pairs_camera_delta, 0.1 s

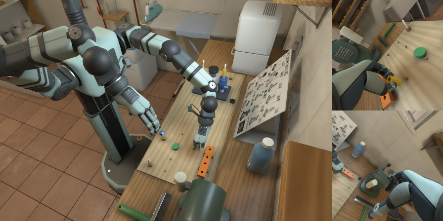R -65 26 608, 9 66 75, 80 40 -45, 81, tips 13 -10 103, 18 89 104, 3 90 105, -11 90 102. L 145 156 946, 9 66 75, 38 -72 58, 11, tips 13 -27 104, 20 -51 105, 6 -50 106, -9 -33 51. Base. Camera 883, -9 -66 -75

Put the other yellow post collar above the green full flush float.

R: position x=+0 y=+0 z=+0 rotation rx=-0.1 ry=+0.0 rz=+0.0 | L: position x=-2 y=-31 z=-19 rotation rx=-0.2 ry=+1.8 rz=+1.8 grip=-11 thumb thumb_x=+1 thumb_y=-19 thumb_z=-7 index index_x=-2 index_y=+10 index_z=-4 middle middle_x=-1 middle_y=+11 middle_z=-5 ring ring_x=+0 ring_y=+0 ring_z=-1 | base forward=+0 left=+0 turn_left=+0.0
